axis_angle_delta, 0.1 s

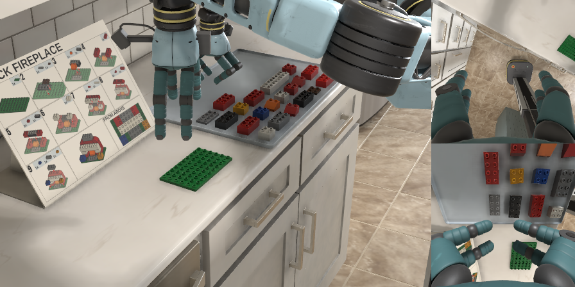R 463 -363 1031, 0 1 -100, -91 42 0, 27, tips 19 -22 109, 19 22 109, -19 22 109, -19 -22 109. L 453 290 1274, 0 0 -100, 0 -100 0, 112, tips 19 66 131, 19 -66 131, -19 -66 131, -19 66 131. Base. Camera 315 1206 1726, 8 -87 -48, -100 -8 -1

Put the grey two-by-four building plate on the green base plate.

right position: 0.7 -0.8 -0.1; rotation: 0.03 0.09 -1.00 0.5; gripper: 2.7; thumb: 0.0 0.1 0.0; index: 0.0 0.0 0.0; middle: 0.0 0.0 0.0; ring: 0.0 0.0 0.0
left position: 0.0 0.0 0.0
base: 0.0 0.0 0.0
